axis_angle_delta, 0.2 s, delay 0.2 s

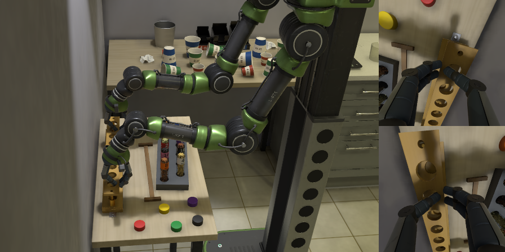R 626 -151 972, -2 0 -100, -100 0 2, 4, tips 0 -11 144, 12 10 146, -12 10 146. L 628 181 971, -2 1 -100, 99 16 -2, 4, tips 0 11 144, 12 -7 146, -12 -11 147. Base. Camera 591 1386 1984, -14 -83 -54, -99 13 4

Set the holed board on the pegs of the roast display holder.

right position: 0.1 0.0 -1.1; rotation: 0.11 0.99 0.01 0.8; gripper: 0.0; thumb: 0.0 2.3 -1.2; index: 0.0 -2.1 -1.0; middle: 0.0 -2.0 -1.0
left position: 0.1 0.0 -1.1; rotation: -0.03 0.98 0.21 1.1; gripper: 0.0; thumb: 0.0 -2.4 -1.3; index: 0.0 2.0 -1.1; middle: 0.0 2.2 -1.1
base: 0.0 0.0 0.0
